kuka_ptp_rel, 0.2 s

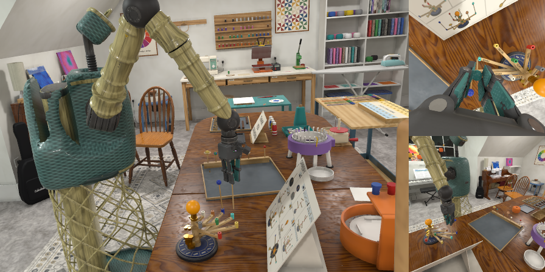R joints 159 32 -24 123 -39 -29 67, 516 -533 987, 1 1 -100, -92 -40 -1, 18. Torso joints 678. Base. Camera 132 -1646 1560, 24 92 -32, 96 -27 -8

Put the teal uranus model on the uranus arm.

PTP_REL {A1 -0.16, A2 0.58, A3 -1.00, A4 -0.13, A5 -0.30, A6 0.62, A7 -0.78}
GRIP(0.0)
